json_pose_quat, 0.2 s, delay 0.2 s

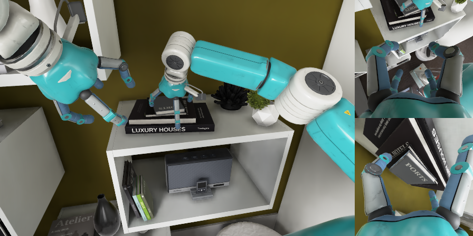R 569 30 452, 60 -3 -80, 4 100 -1, 111, tips 0 -62 124, 96 0 108, 0 62 124, -96 0 109. L 327 198 566, 56 -44 -70, 7 -82 57, 80, tips 0 46 123, 47 0 123, 0 -47 123, -47 0 123. Camera -15 166 689, 87 -23 -44, -27 -96 -2
{"right": {"position": [0.569, 0.030, 0.452], "rotation": [0.315, 0.015, 0.949, -0.012], "gripper": 0.111, "thumb": [0.000, -0.062, 0.124], "index": [0.096, 0.000, 0.108], "middle": [0.000, 0.062, 0.124], "ring": [-0.096, 0.000, 0.109]}, "left": {"position": [0.327, 0.198, 0.566], "rotation": [0.276, 0.915, 0.118, 0.270], "gripper": 0.080, "thumb": [0.000, 0.046, 0.123], "index": [0.047, 0.000, 0.123], "middle": [0.000, -0.047, 0.123], "ring": [-0.047, 0.000, 0.123]}}

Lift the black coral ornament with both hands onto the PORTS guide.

{"right": {"position": [0.566, 0.028, 0.456], "rotation": [0.314, 0.015, 0.949, -0.012], "gripper": 0.112, "thumb": [0.000, -0.062, 0.123], "index": [0.097, 0.000, 0.108], "middle": [0.000, 0.063, 0.123], "ring": [-0.096, 0.000, 0.110]}, "left": {"rotation": [0.276, 0.915, 0.118, 0.269], "thumb": [0.000, 0.047, 0.123]}}
